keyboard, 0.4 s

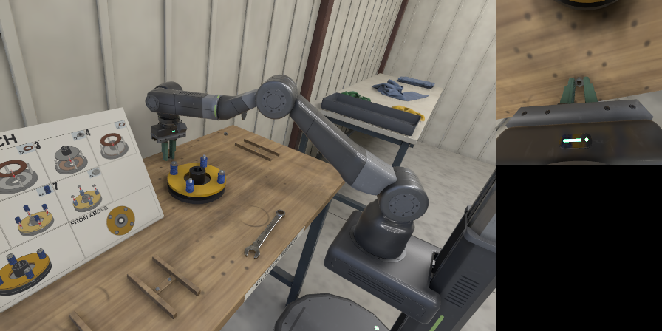R -217 518 918, 0 100 0, -69 0 -72, 16. Base. Camera 536, 7 49 87, 99 -13 0

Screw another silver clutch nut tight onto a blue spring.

> d11 r58 s22 q20 x16
